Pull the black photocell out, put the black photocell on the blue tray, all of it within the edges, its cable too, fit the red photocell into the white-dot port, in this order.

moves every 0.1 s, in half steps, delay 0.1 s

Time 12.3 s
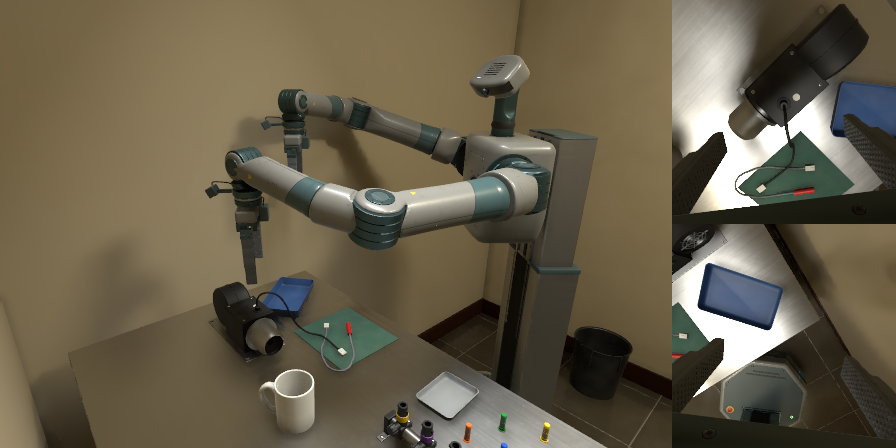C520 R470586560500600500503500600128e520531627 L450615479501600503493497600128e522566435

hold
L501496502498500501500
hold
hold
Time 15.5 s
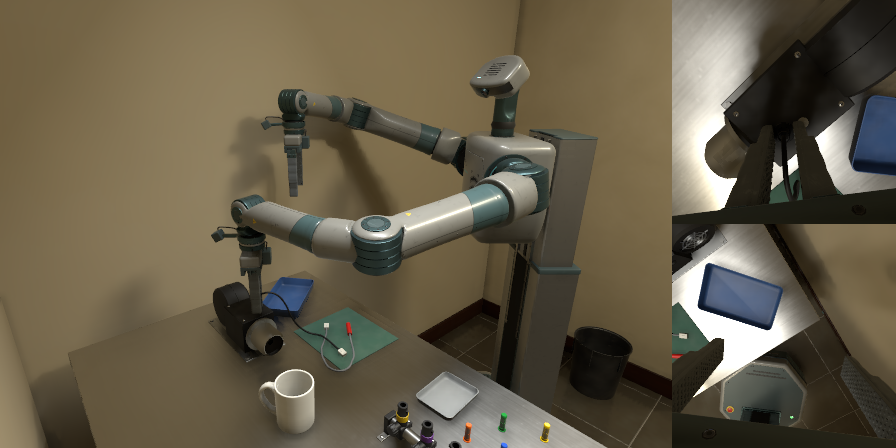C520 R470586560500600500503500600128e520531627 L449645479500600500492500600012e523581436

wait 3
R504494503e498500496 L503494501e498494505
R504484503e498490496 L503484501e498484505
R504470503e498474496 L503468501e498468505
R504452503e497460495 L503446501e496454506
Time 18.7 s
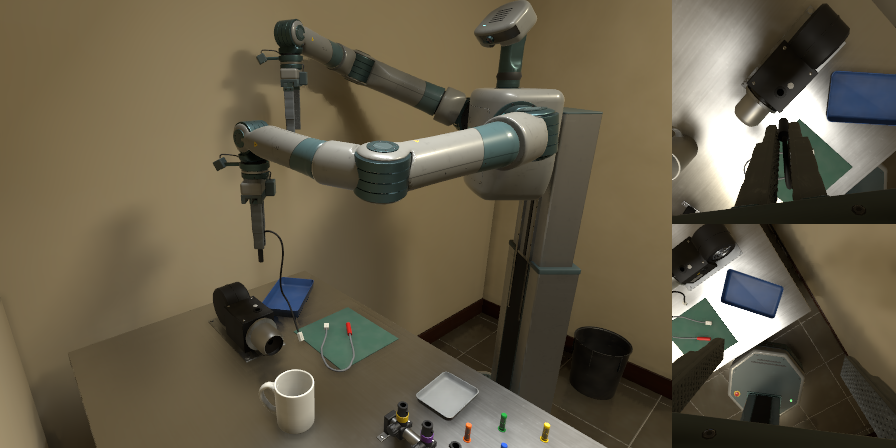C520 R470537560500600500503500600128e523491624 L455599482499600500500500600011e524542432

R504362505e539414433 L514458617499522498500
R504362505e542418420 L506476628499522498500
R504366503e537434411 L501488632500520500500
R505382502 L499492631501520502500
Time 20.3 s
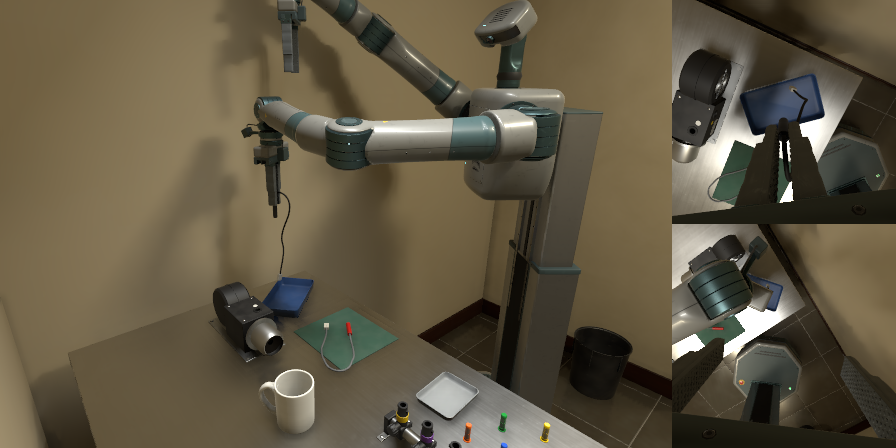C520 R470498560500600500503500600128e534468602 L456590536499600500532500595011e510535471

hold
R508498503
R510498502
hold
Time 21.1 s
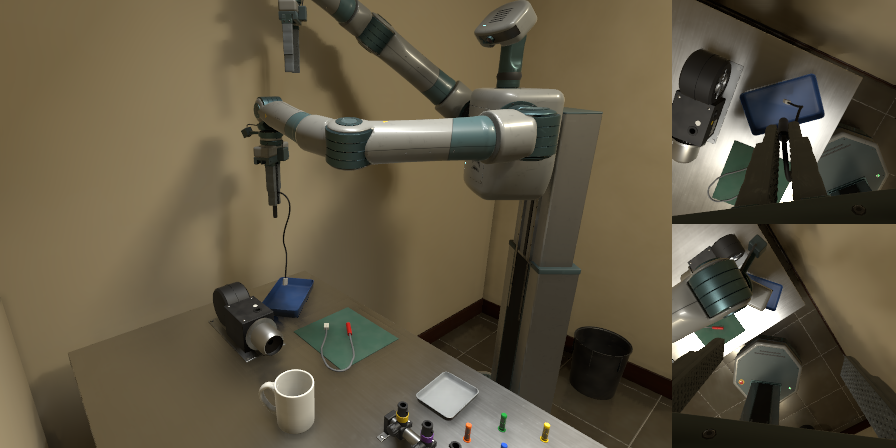C520 R471498560500600500503500600128e535468603 L456590536499600500532500595011e510535471

hold
hold
hold
hold
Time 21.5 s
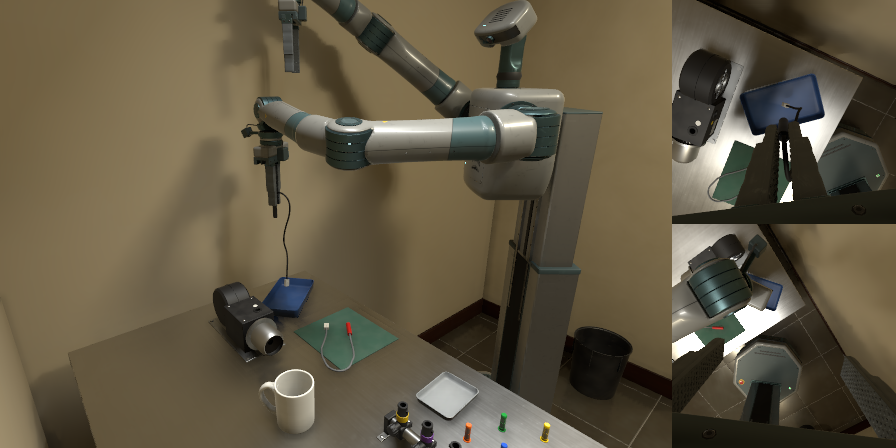C520 R471498560500600500503500600128e535468603 L456590536499600500532500595011e510535471

hold
hold
hold
hold
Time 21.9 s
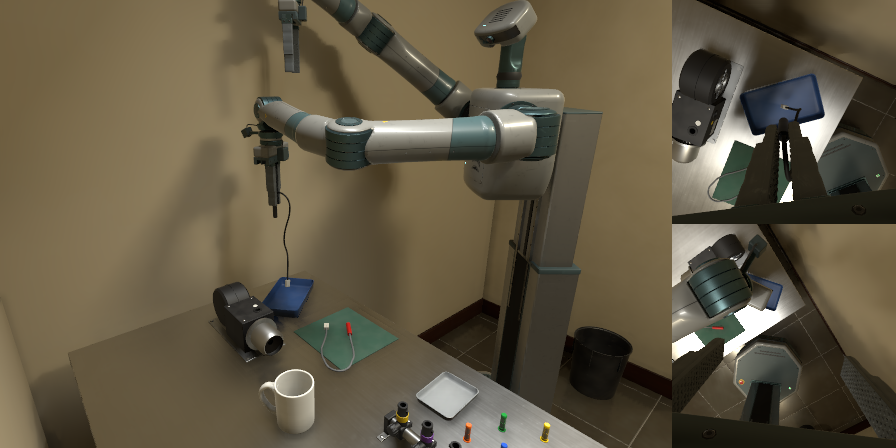C520 R471498560500600500503500600128e535468603 L456590536499600500532500595011e510535471

hold
hold
hold
hold
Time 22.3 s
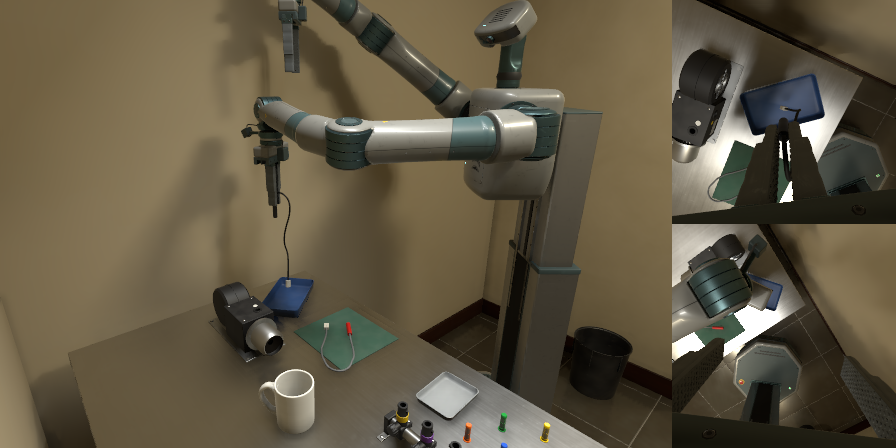C520 R471498560500600500503500600128e535468603 L456590536499600500532500595011e510535471

hold
hold
hold
hold
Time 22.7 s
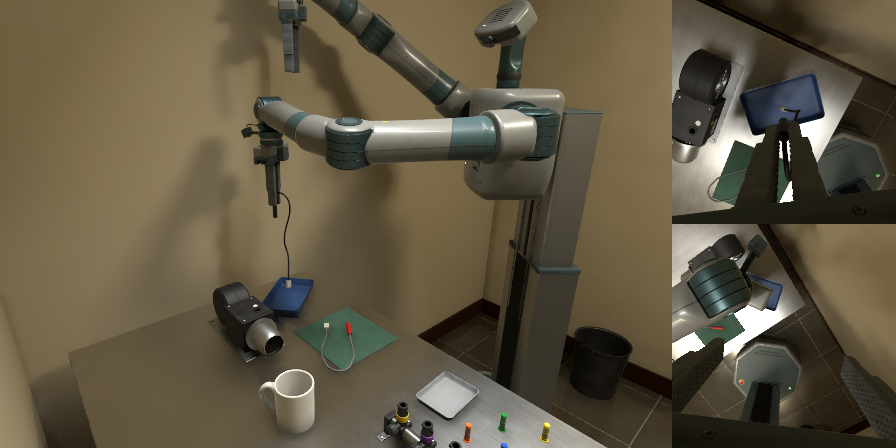C520 R471498560500600500503500600128e535468603 L456590536499600500532500595011e510535471

hold
hold
hold
hold
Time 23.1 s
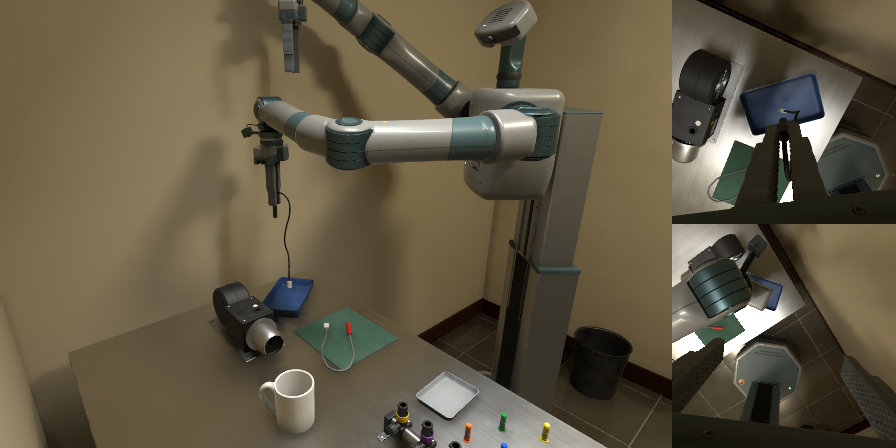C520 R471498560500600500503500600128e535468603 L456590536499600500532500595011e510535471

hold
hold
hold
hold
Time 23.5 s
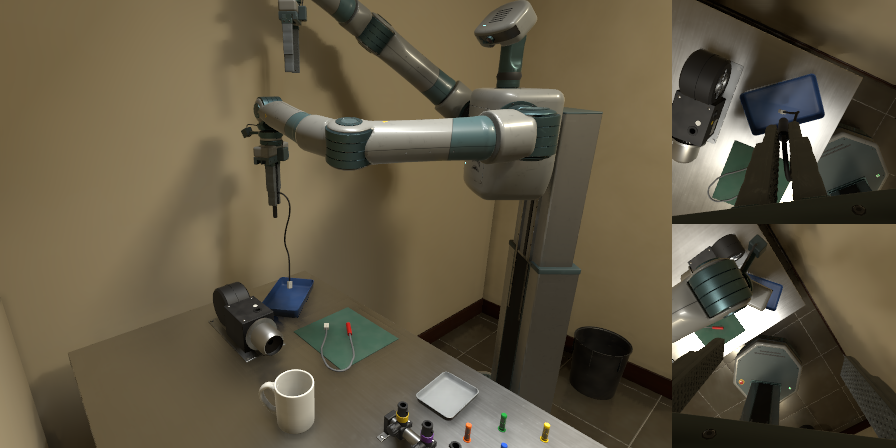C520 R471498560500600500503500600128e535468603 L456590536499600500532500595011e510535471

hold
hold
hold
hold
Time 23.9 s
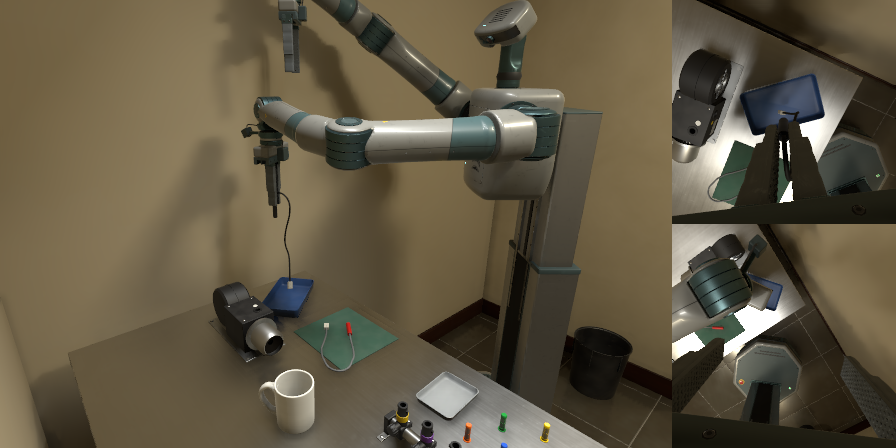C520 R471498560500600500503500600128e535468603 L456590536499600500532500595011e510535471

hold
hold
hold
hold
L500510496
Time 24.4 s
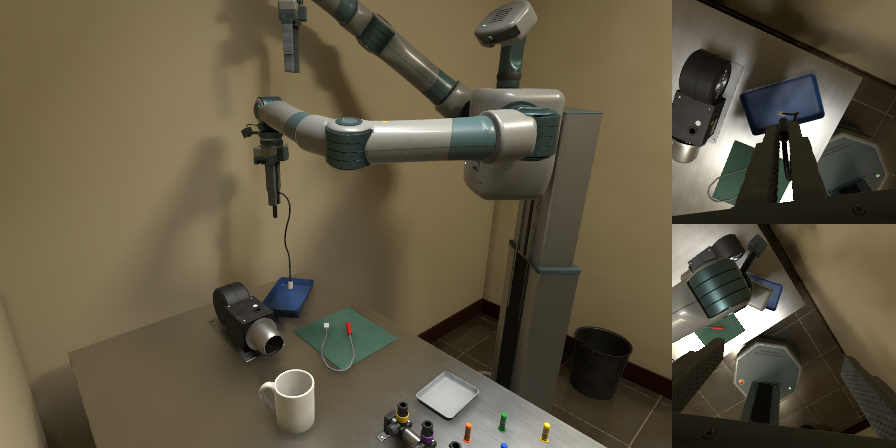C520 R471498560500600500503500600128e535468603 L456590536499600500532500595011e510535471

L497522490
L491542482499502498500
L490558478
L492580479
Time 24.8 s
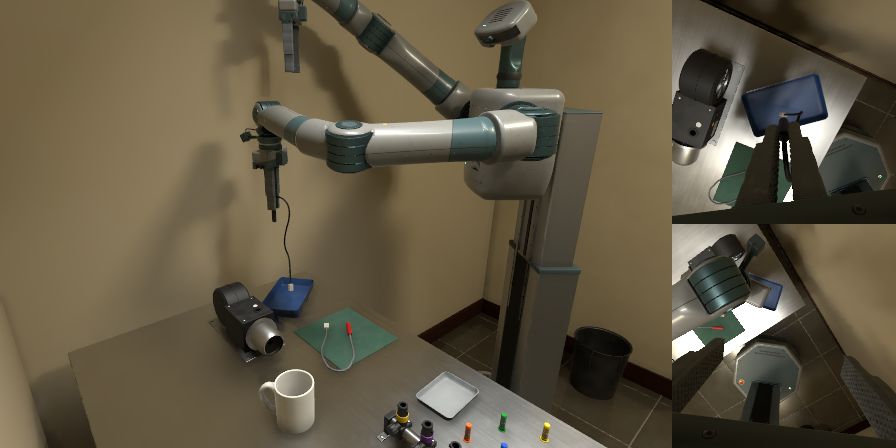C520 R471498560500600500503500600128e535468603 L455594534500600500532500595011e510537470

L497596484502500499500
L503606483510500497500
L507612483517500494500
L513614481523500493500e520578459
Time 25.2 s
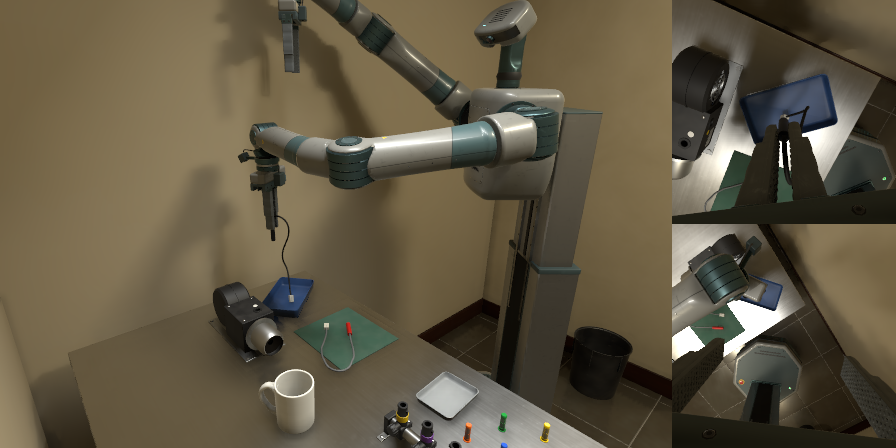C520 R470498560500600500503500600128e535468603 L454609531502600502533498594011e511545468

L516614479529500491500e525578455
L518612478532500489500
R505500502 L516610479534500488500
L516606481532500489500
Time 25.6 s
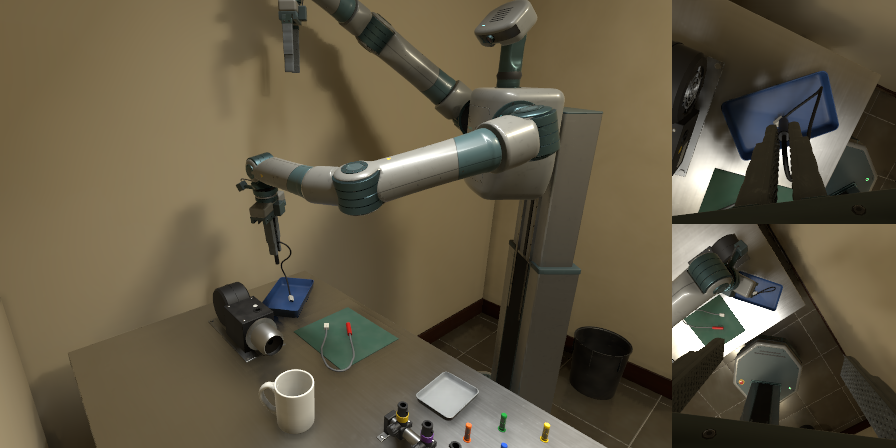C520 R471498560500600500503500600128e534468603 L456628528507598517532481593011e515558461

L515600489532498489500
L514594498529498491500
L513584505527498492500
L511576515523500493500
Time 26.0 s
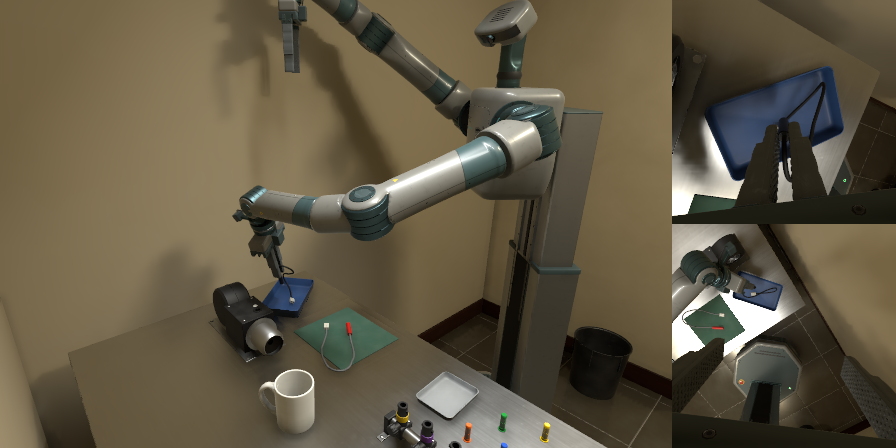C520 R471498560500600500503500600128e534468603 L458644526513593534530463588011e520570457

L510570517520500495500
L509558518516500497500
L509544514512500497500
L505524511508500498500
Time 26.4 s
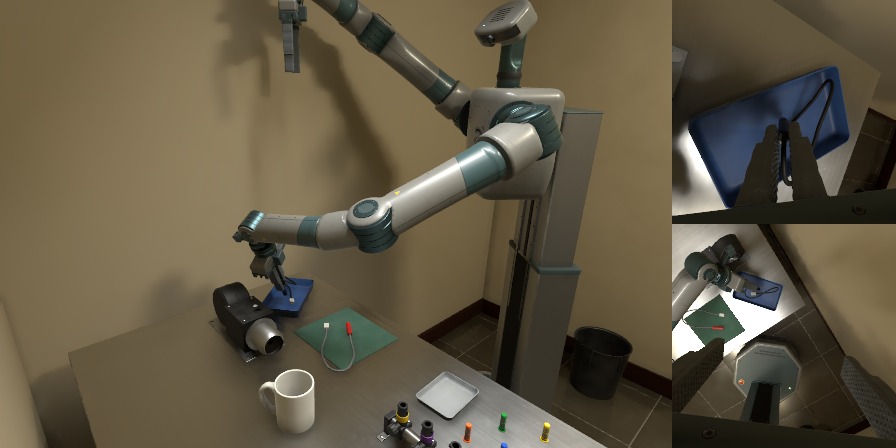C520 R471498560500600500503500600128e534468603 L459655528516588544529453583011e523579460

L505512506
hold
hold
hold
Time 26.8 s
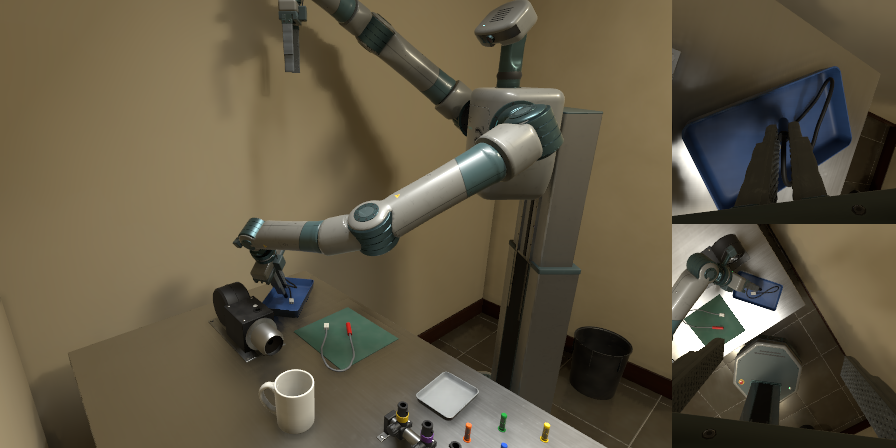C520 R471498560500600500503500600128e534468603 L459658529517587547529450582011e524581461

hold
hold
hold
L503496501500500500528
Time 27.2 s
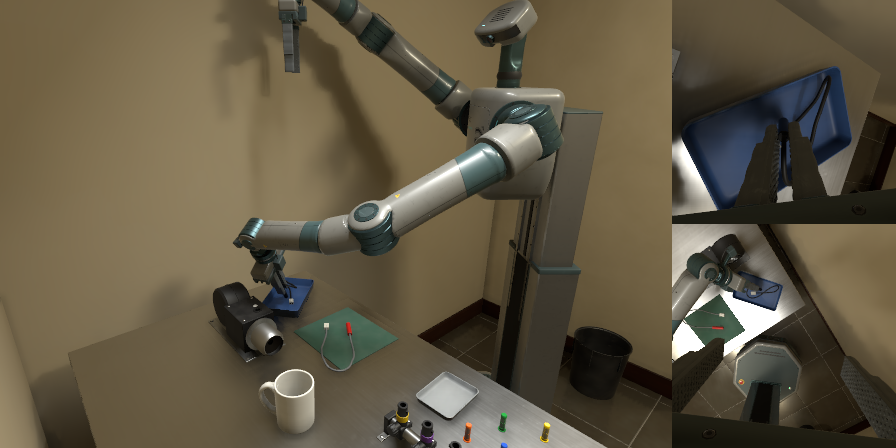C520 R471498560500600500503500600128e534468603 L459658529517587547529450582011e524581461

hold
hold
hold
L502496499
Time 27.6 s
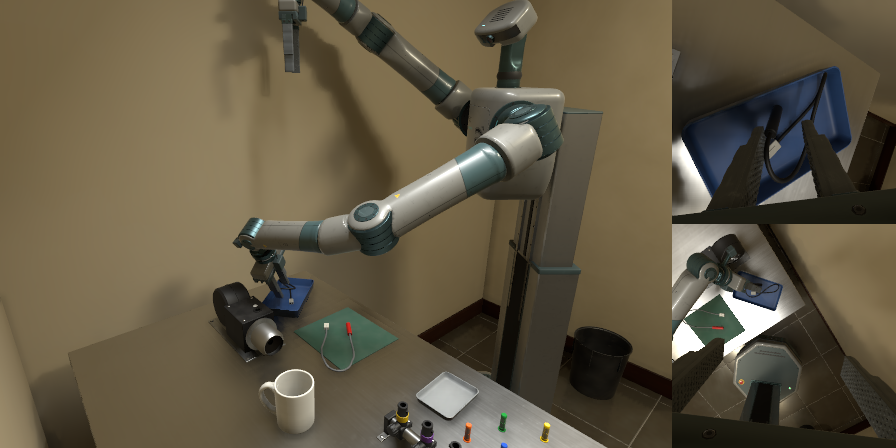C520 R471498560500600500503500600128e534468603 L459657529517587547529450582039e524581461

L499484494
L497466484500500500505
L492444470500498500500e491470476
L494430461501496497500
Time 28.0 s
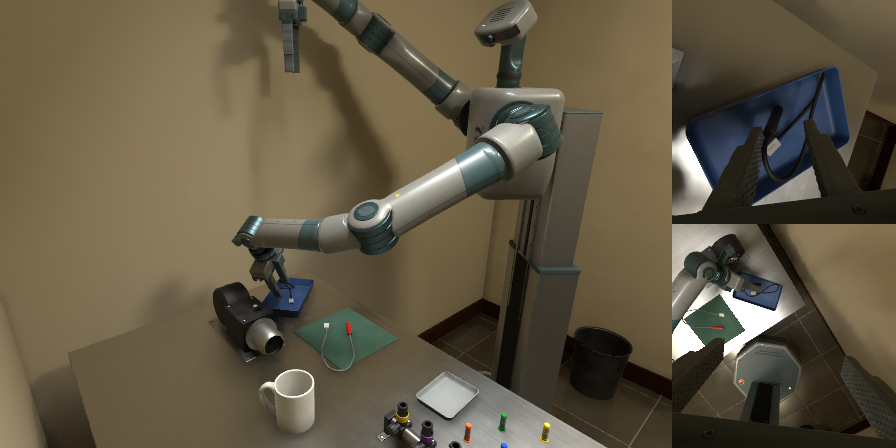C520 R471498560500600500503500600128e534468603 L459655528517587547529450582044e524580461

L510434455502484490500
L527446454500474482500
L542466458502464477500
L550482461503460474500
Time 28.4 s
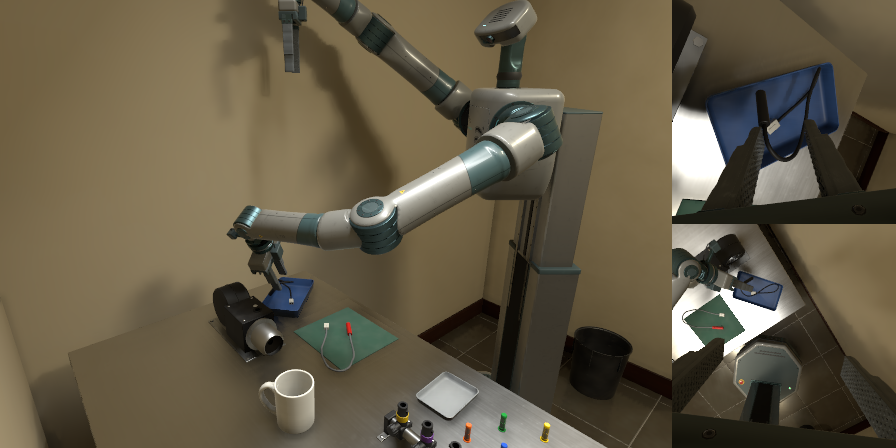C520 R471498560500600500503500600128e534468603 L460645521517586549518449584044e524576452

L552492464502458472500
L553494468502456472500
L553496468502456472500
L553496468502456472500
